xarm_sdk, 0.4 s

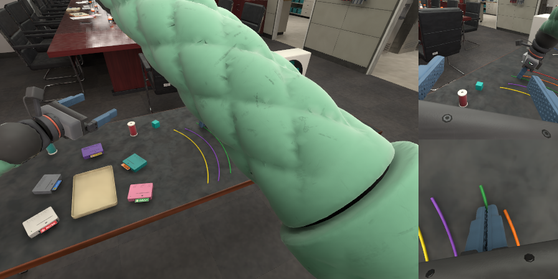R 876 -338 795, 31 10 -95, 32 -95 0, 2. L 766 33 1025, 65 -75 -7, -75 -64 -18, 110. Camera 142 -33 1327, 72 -33 -62, -42 -91 1
right.set_servo_cartesian([875.8, -338.2, 794.6, -179.9, -18.9, 18.6])
right.set_gripper_position(15)
left.set_servo_cartesian([766.0, 33.5, 1025.5, -111.2, -78.9, -118.2])
left.set_gripper_position(850)

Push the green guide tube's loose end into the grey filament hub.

right.set_servo_cartesian([875.7, -339.7, 806.1, -179.6, -19.2, 18.0])
right.set_gripper_position(2)
left.set_servo_cartesian([766.1, 33.3, 1025.4, -111.1, -78.9, -118.3])
